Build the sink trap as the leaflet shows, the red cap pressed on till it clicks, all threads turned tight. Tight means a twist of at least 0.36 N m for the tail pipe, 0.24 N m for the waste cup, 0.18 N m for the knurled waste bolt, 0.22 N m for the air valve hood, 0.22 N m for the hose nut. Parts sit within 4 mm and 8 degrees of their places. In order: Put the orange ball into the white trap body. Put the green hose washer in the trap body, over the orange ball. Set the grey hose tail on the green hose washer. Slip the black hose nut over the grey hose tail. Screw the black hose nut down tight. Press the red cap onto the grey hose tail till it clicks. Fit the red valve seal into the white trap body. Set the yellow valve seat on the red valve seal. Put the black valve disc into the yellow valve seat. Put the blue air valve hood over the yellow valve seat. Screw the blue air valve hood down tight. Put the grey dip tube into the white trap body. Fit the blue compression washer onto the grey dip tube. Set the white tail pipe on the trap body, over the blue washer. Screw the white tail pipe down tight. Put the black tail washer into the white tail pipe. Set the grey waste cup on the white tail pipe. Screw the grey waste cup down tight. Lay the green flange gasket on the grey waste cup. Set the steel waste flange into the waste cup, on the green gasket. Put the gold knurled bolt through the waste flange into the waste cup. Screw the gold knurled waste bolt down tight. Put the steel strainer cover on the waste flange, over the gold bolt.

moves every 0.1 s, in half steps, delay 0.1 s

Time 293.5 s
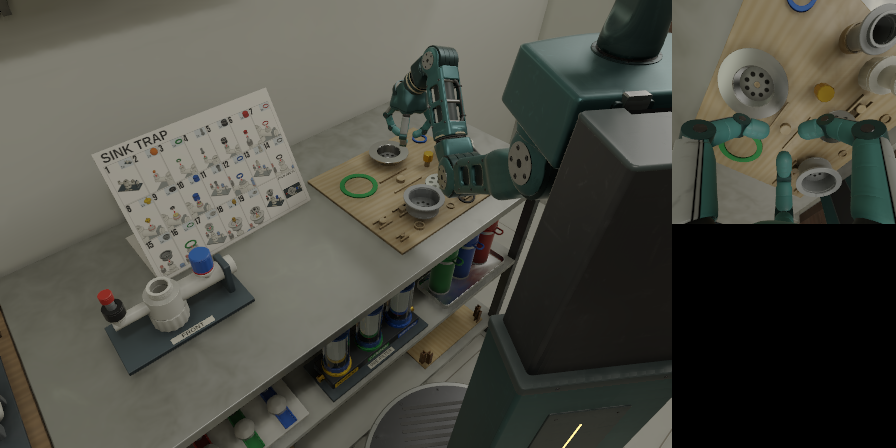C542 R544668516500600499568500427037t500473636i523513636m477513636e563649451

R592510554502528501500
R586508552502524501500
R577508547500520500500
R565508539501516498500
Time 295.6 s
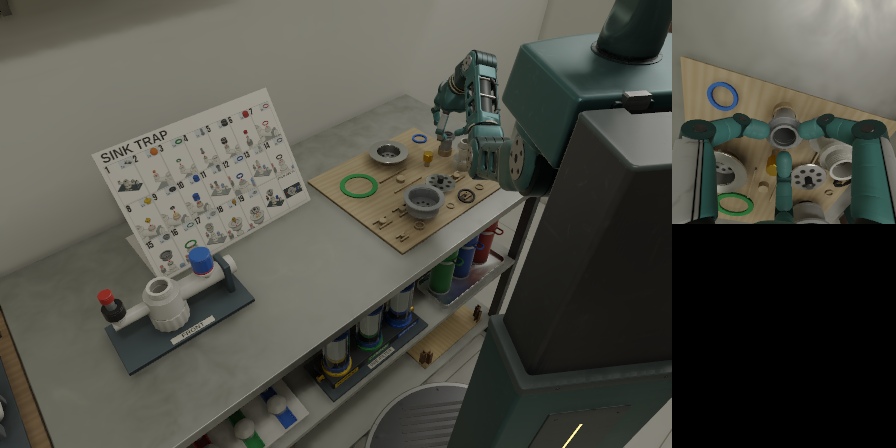C542 R574677534500600500545500411037t500473636i523513636m477513636e578643456

hold
hold
Rt500504500i498499500m502499500
Rt500506500i496498500m504498500
Rt500506500m504498500
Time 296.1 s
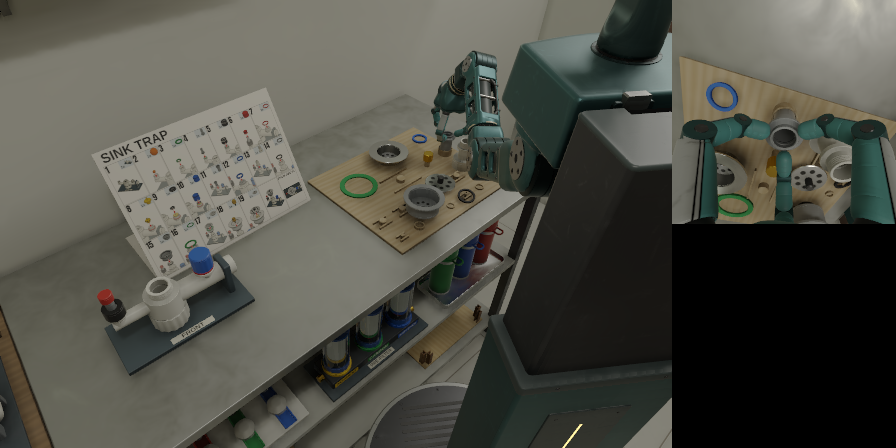C542 R574678534500600501545501411034t500475636i522513636m478513636e578643456

Ri496498500m504498500
Rt500498500i501500500m504498500
Rt500499499i498499499m501499499
Rt500502498i496497497m503498497
Rt500504498i494497497m504498497
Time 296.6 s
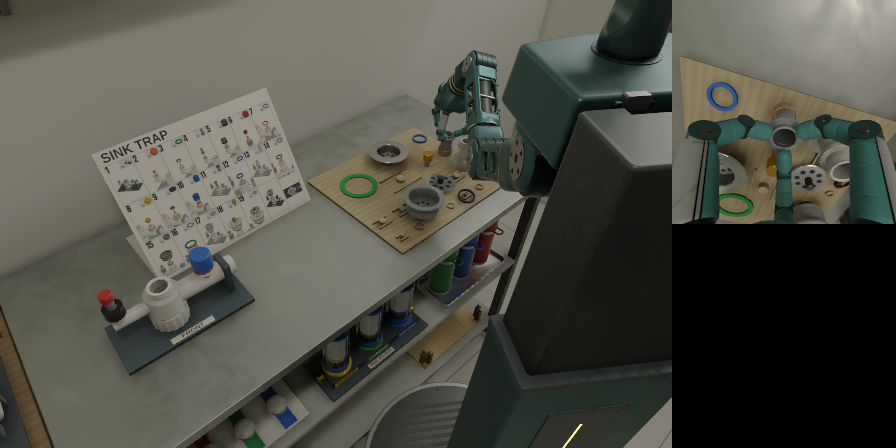C542 R574678534500600501545501411028t500478636i520511636m481511636e578643456

Rt500503499
Ri496498498
hold
R500502500
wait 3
R500492500
R500482500
R500472500
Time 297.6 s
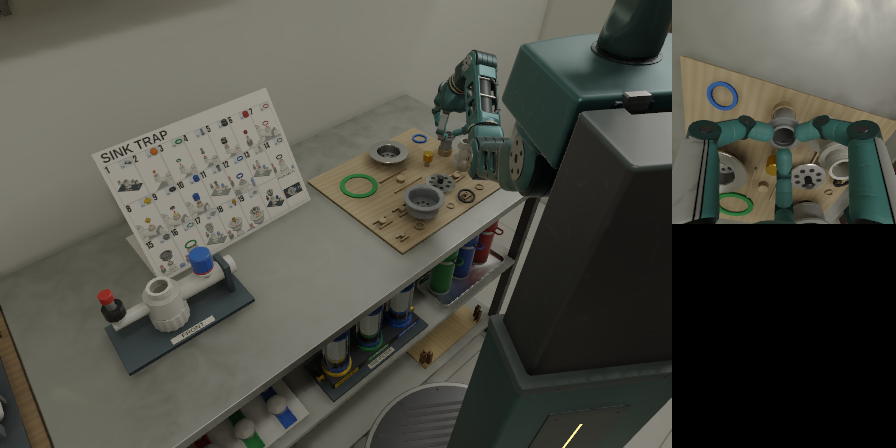C542 R574677534500600500545500411026t500478636i519511636m482510636e578643456

R496470499500498500500t500503498i496498498
R477470492500496500500
R455470483500492500500
R435468474498486499500
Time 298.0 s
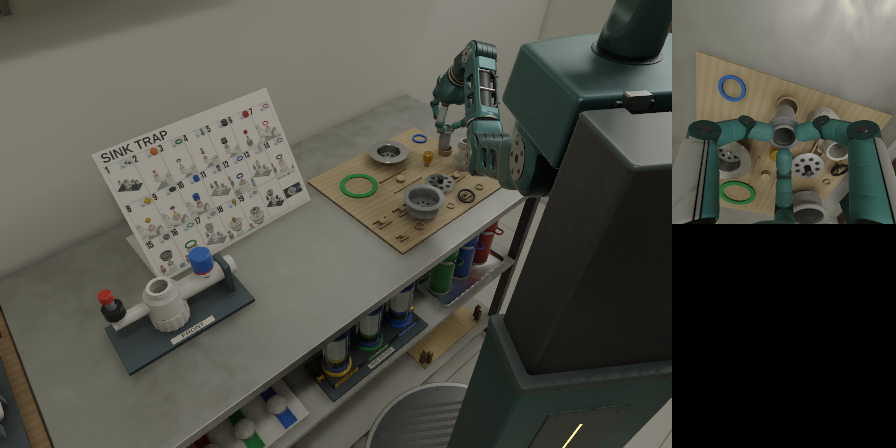C542 R570670533500600501547501412026t500478636i519511636m482510636e577641457

R422468469498484499500
R410466466500484500500
R405466462500482500500
R406466460500480500500
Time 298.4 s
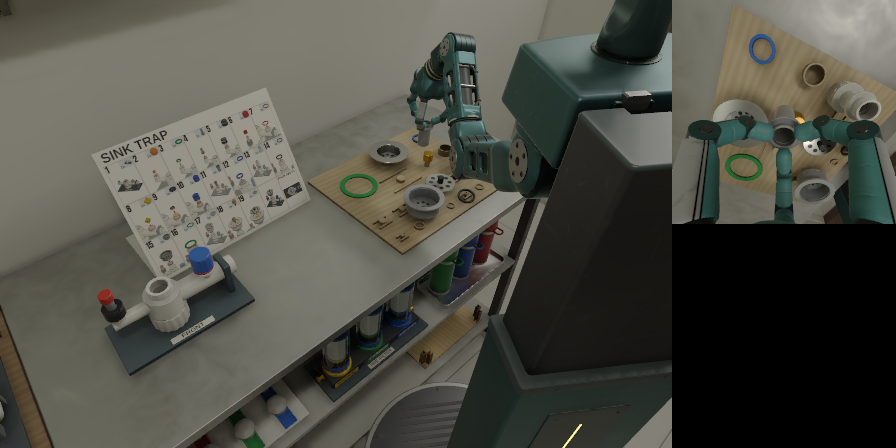C542 R553663526500600501557501418026t500478636i519511636m482510636e569642457

R405466457500480500500
R405468457498480499500
R405468457497480501500
R407470456499482502500
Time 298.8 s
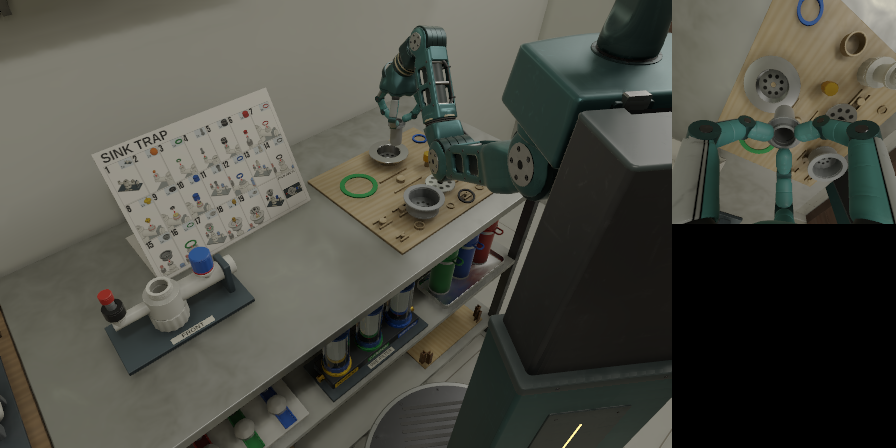C542 R533656517501600501569500428026t500478636i519511636m482510636e558642455

R406472454500480500500
R405472451500480500500
R405474449497480501500
R408478448497480501500
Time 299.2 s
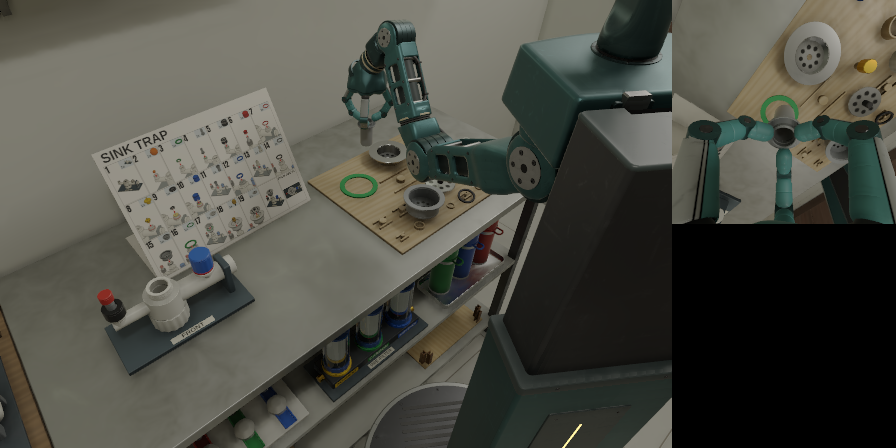C542 R512650507500600501579500438026t500478636i519511636m482510636e546640453

R409480444500480500500
R412480443500480500500
R413482439499480502500
R414484435499480502500
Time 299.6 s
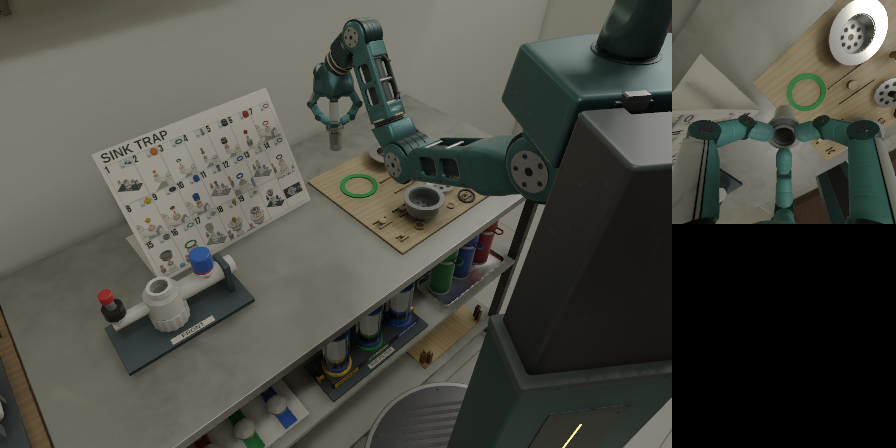C542 R493646495501600500587500451026t500478636i519511636m482510636e534637449

R415486433500480500500
R418490430500480500500
R421492427500480500500
R424492424500480500500
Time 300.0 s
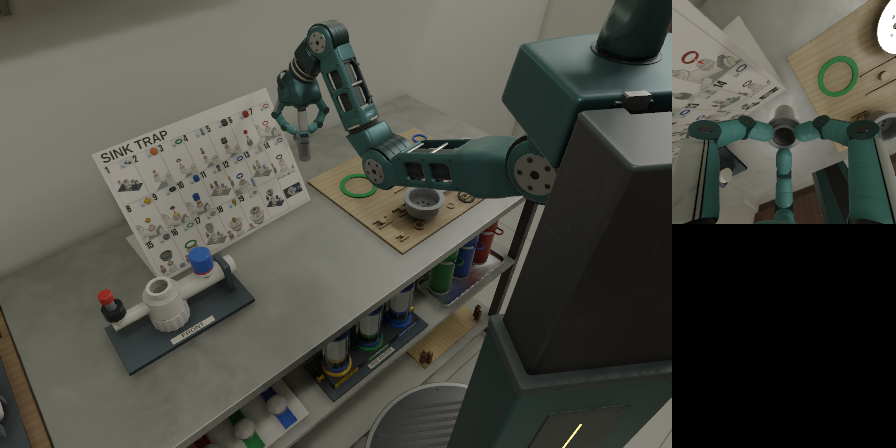C542 R475643480500600501593500464026t500478636i519511636m482510636e523634442

R425490422499480502500
R428492419499480502500
R431494418498480499500
R433494416498480499500i496498498m502498499
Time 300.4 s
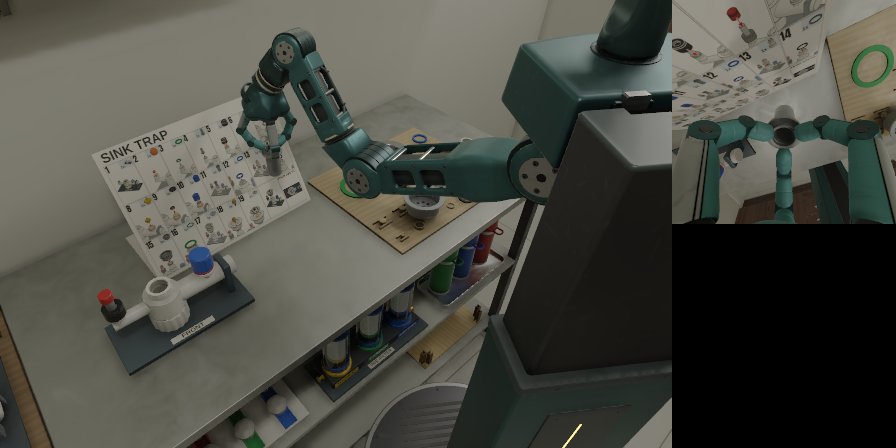C542 R459642463500600500598500479026t500478636i519511636m482510636e513632433

R434492414499480502500
R437492411499480502500
R440492410500482500500
R440490410500482500500
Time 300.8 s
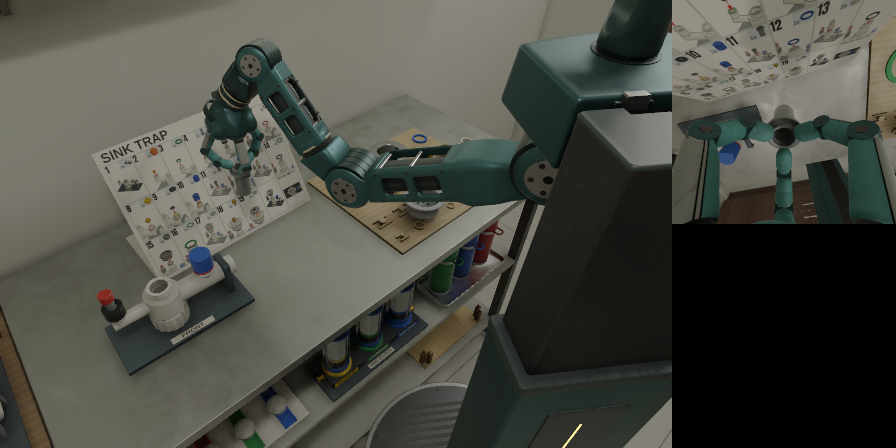C542 R445640444501600500600499494026t500478636i519511636m482510636e505629423

R440490410499480502500
R442492409499480502500
R445494407500482500500
R445496407500482500500
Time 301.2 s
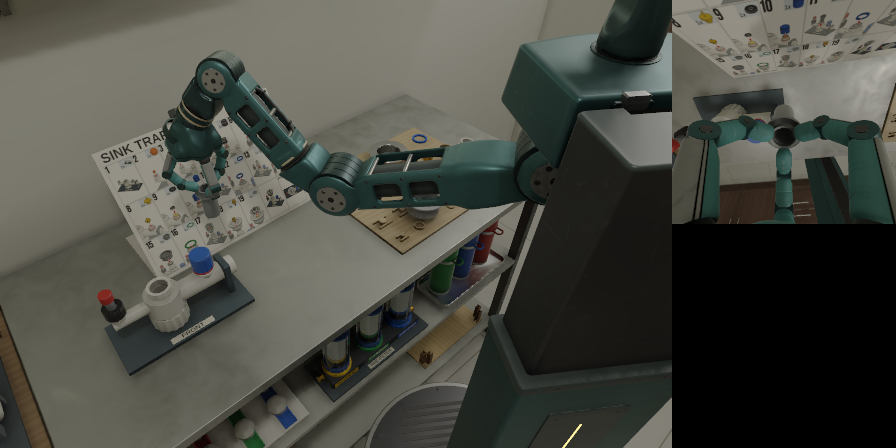C542 R432638425501600500600499508026t500479636i519511636m482510636e498624412

R445498407499482502500t500503497i496499498m503497498
R447504408499482502500i495498498m503497498
R448510409500484500500t500504498i495498498m504497498
R454520417499486502500t500505497i494498497m505496497
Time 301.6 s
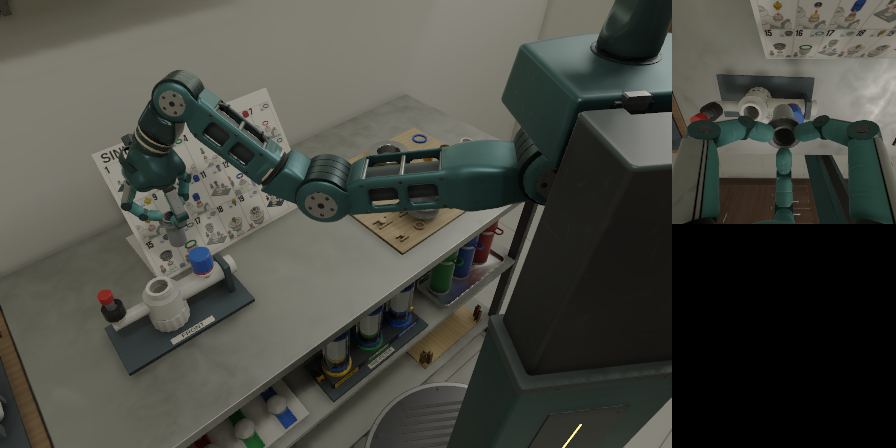C542 R420639405501600500598499521026t500478635i519511636m482510636e493618401

R462528430499488502500i494498496m505496497
R474538453499490502500i494498496m505496497
R484540473t500504497i494498497m504497497
R493538489t500503498i495498498m504497498
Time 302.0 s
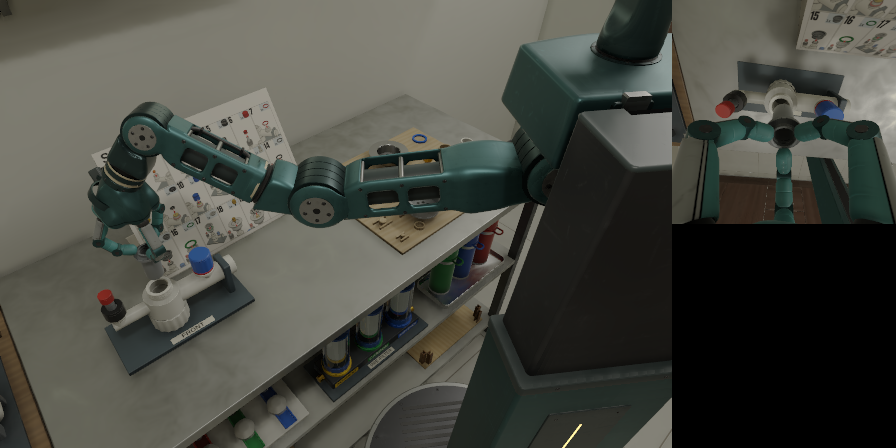C542 R413646391501600500596499529026t500479635i519511636m482510636e490613392

R499526497i496499498m503497498
R500514500i496499498m503497498
R502506501i496499498m503497498
Ri496499498m503497498
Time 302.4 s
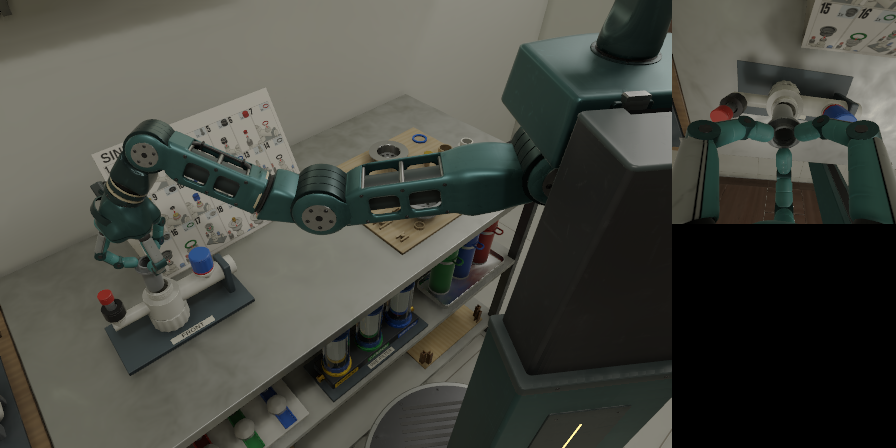C542 R412651390500600500596500529026t500478635i519511636m482510636e491616391

hold
hold
hold
R500498500
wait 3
R500500500501498498500
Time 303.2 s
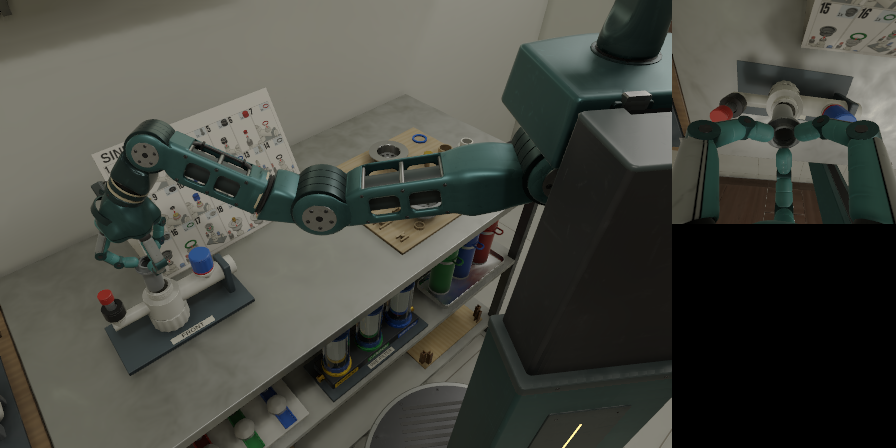C542 R413651391500600500596500529026t500478635i519511636m482510636e491616391

R501500503502498494500
R501500503502500494500
R499504502
R500506500
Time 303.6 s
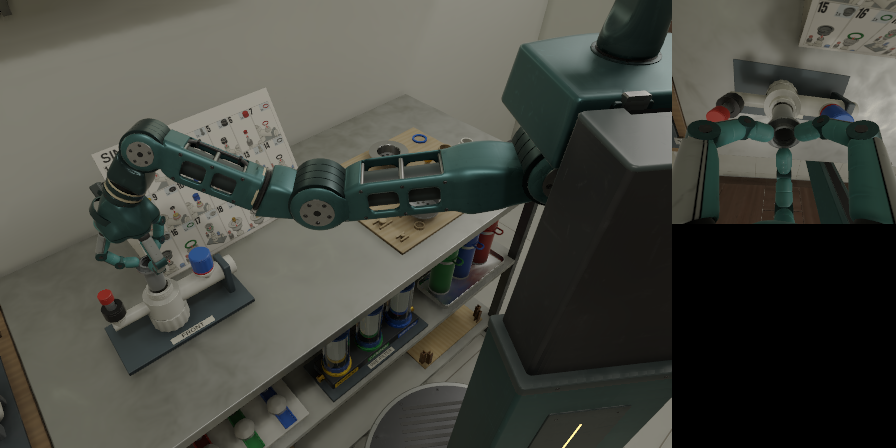C542 R413651391503600501596497529026t500478635i519511636m482510636e490613391

R500508500
R500508500t500502499i496499498m504497497
R500510500i496499498m504497497
R500510500i496499498m504497497
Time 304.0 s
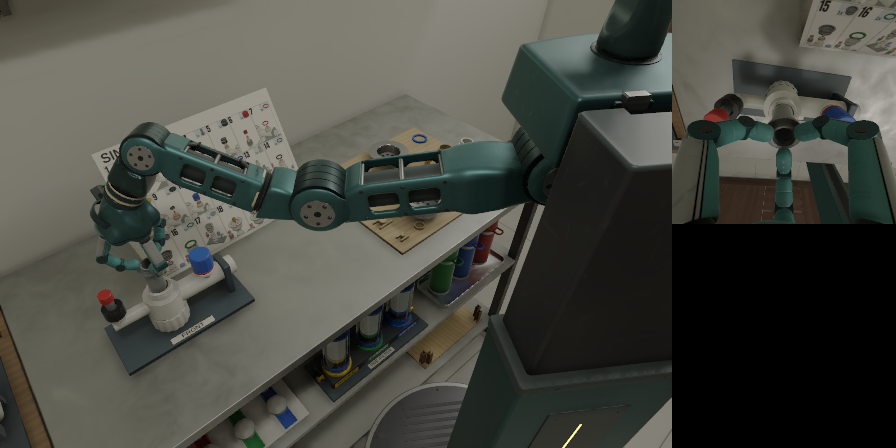C542 R413653391503600501596497529026t500478635i519511636m482510636e491614391

R500510500i496499498m504497497
R502512501i496499498m504497497
R502512501i496499498m504497497
R500512500i496499498m504497497
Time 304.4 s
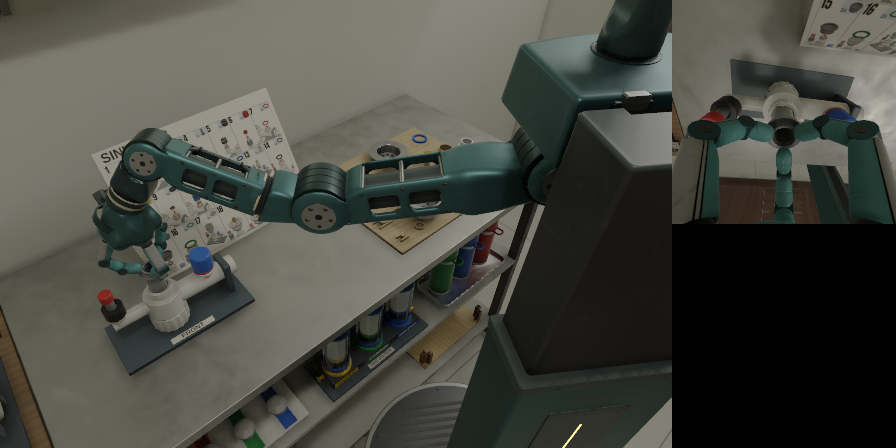C542 R413655391503600501596497529026t500478635i519511636m482510636e491615391

R500510500i496499498m504497497
R500510500i496499498m504497497
R500510500i496499498m504497497
R500512500i496499498m504497497
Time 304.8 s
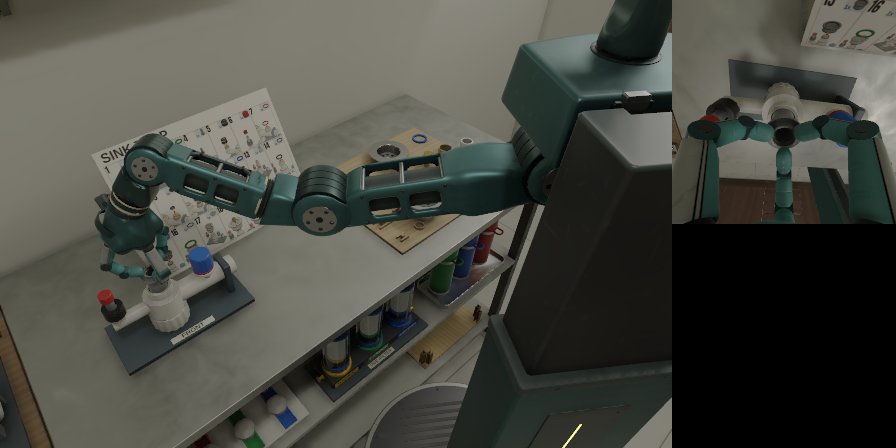C542 R413657391503600501596497529026t500478635i519511636m482510636e491616391

R500512500i496499498m504497497
R502512501i496499498m504497497
R502512501i496499498m504497497
R500510500i496499498m504497497
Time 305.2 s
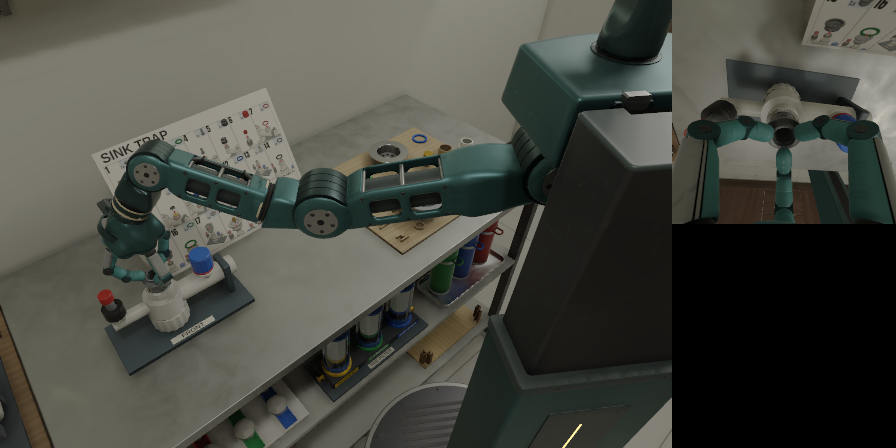C542 R413660391503600501596497529026t500478635i519511636m482510636e492618391

R500510500i496499498m504497497
R500510500i496499498m504496497
R500512500i496499498m504496497
R500510500i496499498m504496497
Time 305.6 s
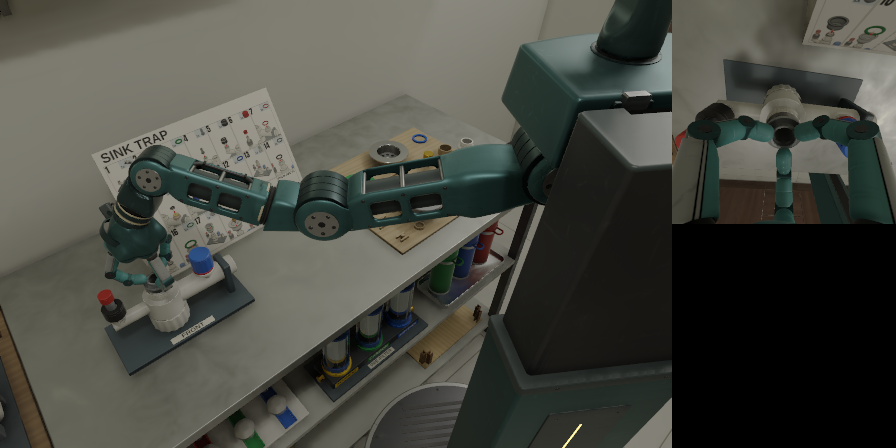C542 R413662391503600501596497529026t500478635i519511636m482510636e492619391

R501512498i496499498m504496497
R500510500i496499497m504496497
R502508501i496499497m504496497
R502506501i496499498m504496497
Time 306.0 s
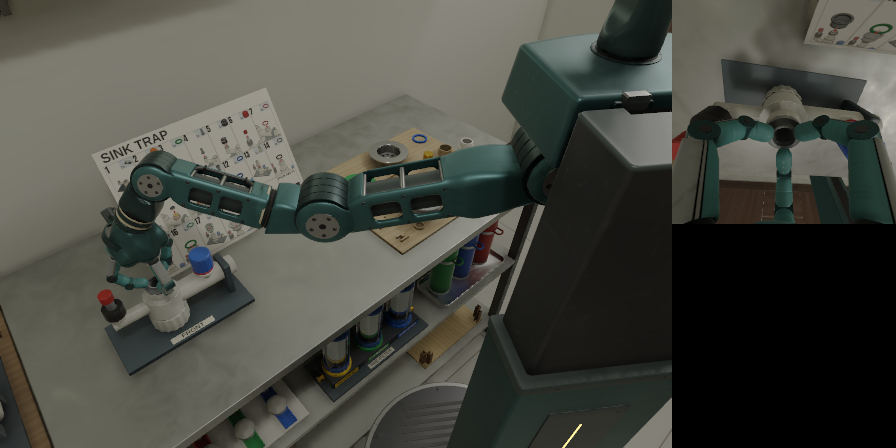C542 R413665391503600501596497529026t500478635i519511636m482510636e492620391

Ri496499498m504496497
Ri496499498m504496497
Ri496499498m504496497
Ri495499498m504496497
Rt500503499i495499498m505496497
Ri494498497m505495497
Rt500502499i497499498m503498498
Rt500500499i499500500m501500500
Rt500499500i501501500m499501500
Rt500498500i502501500m498501500
Rt500497500i503502500m497502500
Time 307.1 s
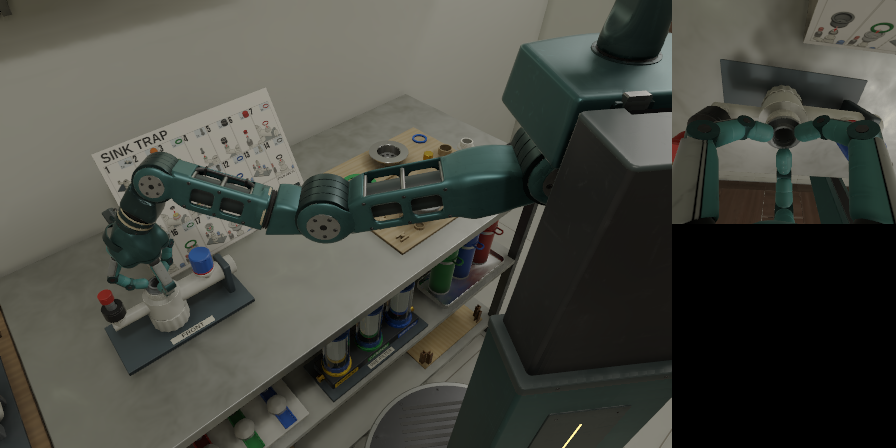C542 R413665391503600501596497529027t500478635i519511636m482511636e492620391

hold
Rt500498500m498501500
Rt500499501
Ri501500501m499501501
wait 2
R504486512500502500500t500505500i496498500m504498500
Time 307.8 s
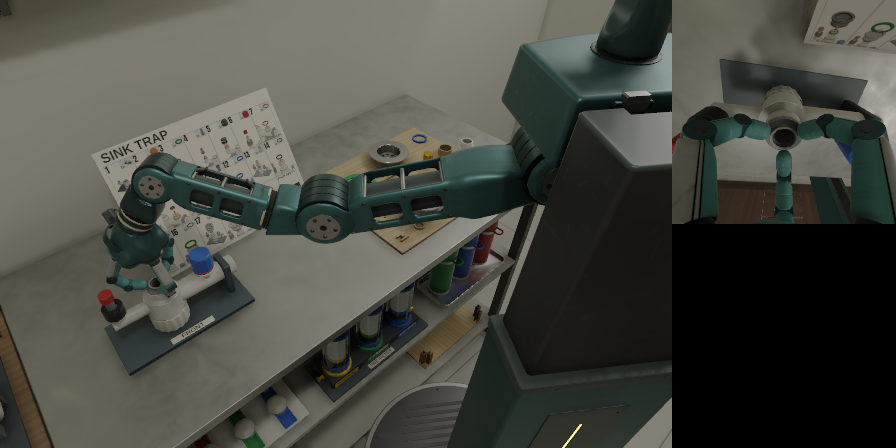C542 R413665391503600501596497529035t500474636i522513636m478513636e492621391

R509472528500506500500
R517464550500510500500i496497500m505497500
R526466568500512500500t500503501i496498500
R535468584500516500500t500499500i498499499m502499499
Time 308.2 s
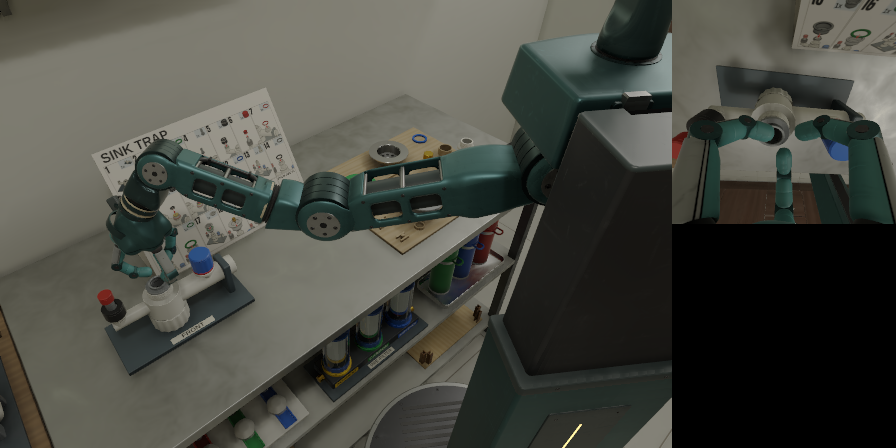C542 R415661397503600501597497526026t500479636i519511636m482510637e493621394

R543470591498518499500t500505496i491495494m509495494
R550474595500520500500t500500499i499499499m501499499
R553480594500520500500t500505498i494497497m506497497
R557486593501520498500t500499502i503502503m496502503
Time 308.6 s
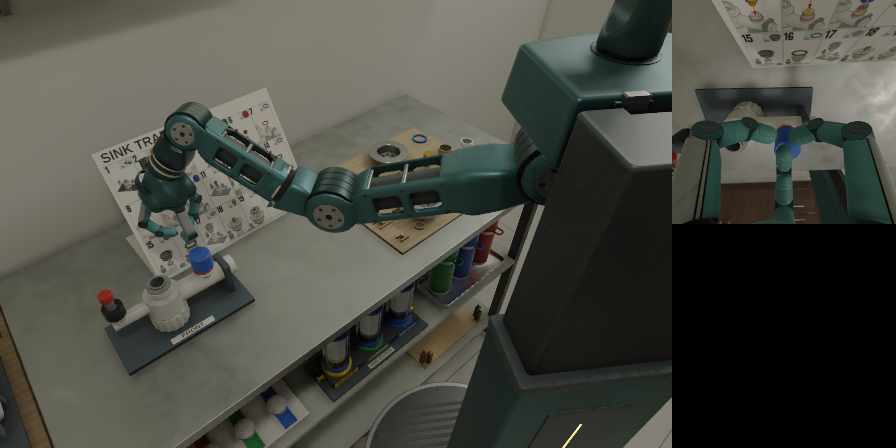C542 R423654415502600500599498513015t500482634i513507633m488507633e497627404

R560492592501520498500t500501500i499499500m501500500
R562498591500522500500t500499502i503502503m496502503
R565504588500522500500
R568508586501524498500
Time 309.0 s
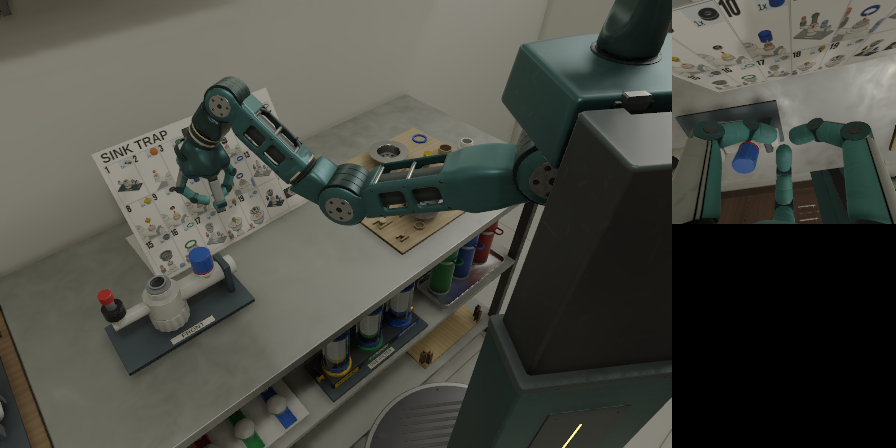C542 R436652435502600500600498497016t500482635i513508635m487508635e503632415

R571514585501524498500
R571518583500522500500
R572518581500522500500
R574520580500524500500
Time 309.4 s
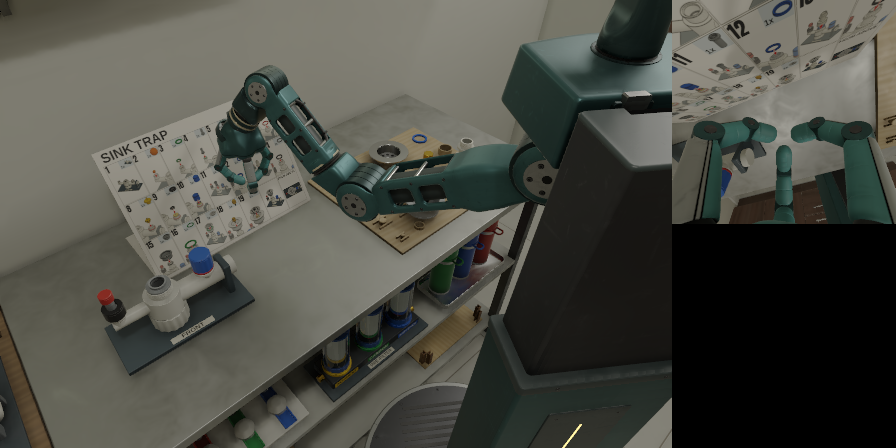C542 R451655454502600499598498480019t500482636i515509636m484509637e511639424

R575522578500524500500
R575524578500524500500
R576526576503524499500
R576526574503524499500
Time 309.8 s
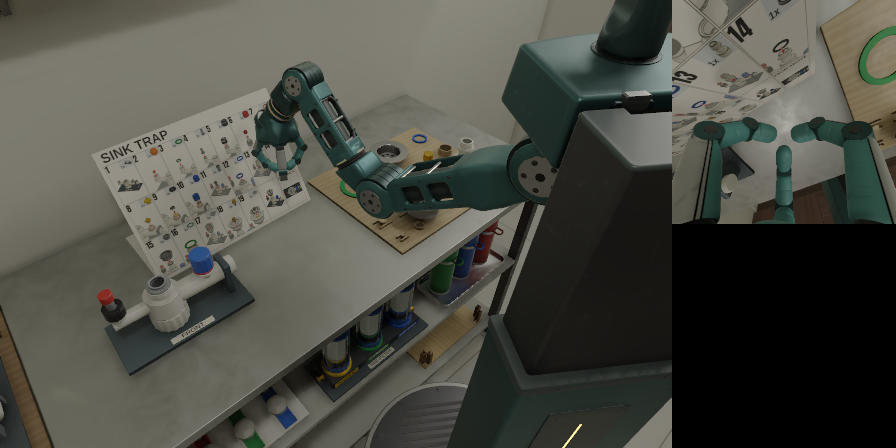C542 R467660471501600499593498463019t500482636i515509636m484509637e521644432

R576526574500524500500
R578526575500526500500
R579526573500526500500
R579526573502524501500
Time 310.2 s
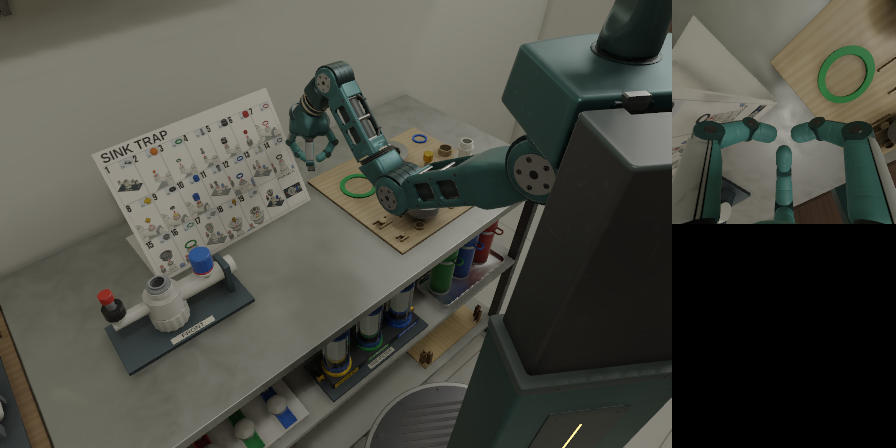C542 R484665487501600499585498447019t500482636i515509636m484509637e531648438

R579526573502524501500
R579524571502524501500
R579522571500524500500
R581520572501522498500
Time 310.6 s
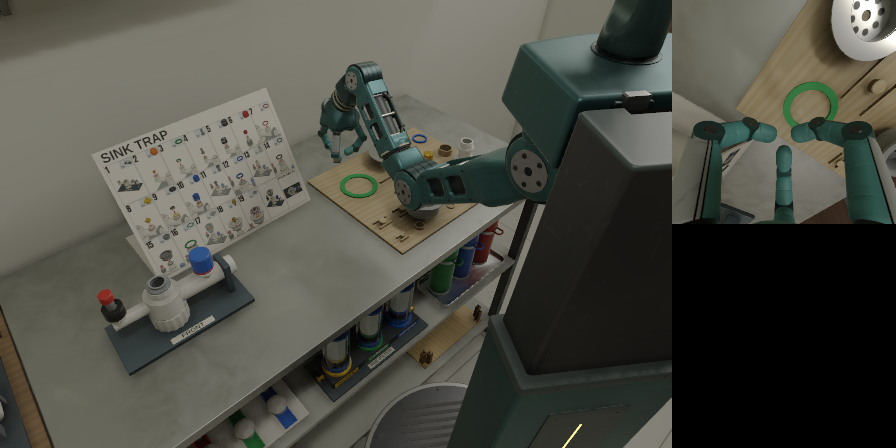C542 R500671502500600499573499432019t500482636i515509636m484509637e541649443

R584516570503522499500
R585512569502522501500
R585508569502522501500
R585504569502522501500
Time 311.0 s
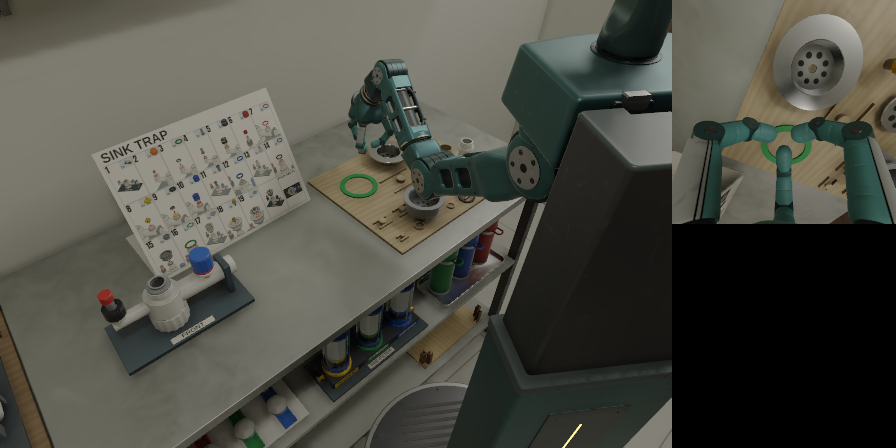C542 R518675517500600499561499421019t500482636i515509636m484509637e550647449

R587502567502522501500
R589496568502522501500
R588494565501520498500
R581492559501518498500
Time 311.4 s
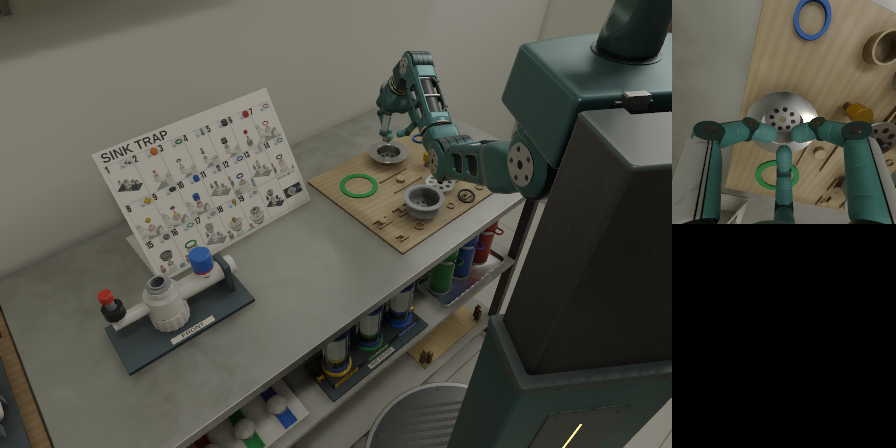C542 R537675532499600499547500412019t500482636i515509636m484509637e559641456

R575490553502516501500
R565490545502514501500
R551490536503510499500
R535492527503506499500
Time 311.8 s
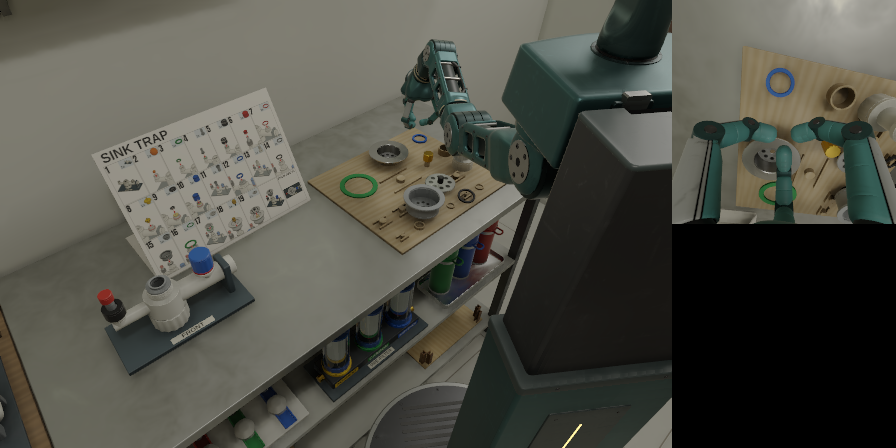C542 R553673544499600499536500407019t500482636i515509636m484509637e566630463

R523496518500504500500
R512498508500502500500
hold
R500500500
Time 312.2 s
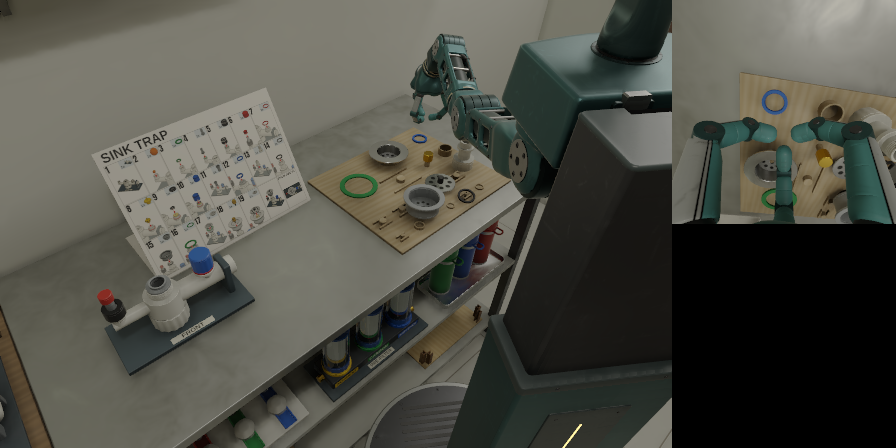C542 R559672548500600500533500406019t500482636i515509636m484509637e569624466

hold
hold
R500510500e500510500
R500526500e500526500
R500542500e500540500
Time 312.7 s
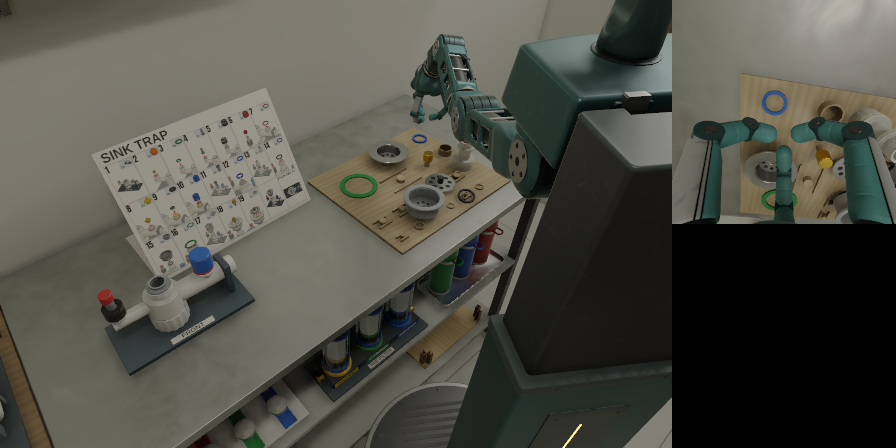C542 R559673548500600500533500406019t500482636i515509636m484509637e569625466

R500550500e500546500
R500552500e500546500
R500544500e500544500
R500532500e499540502
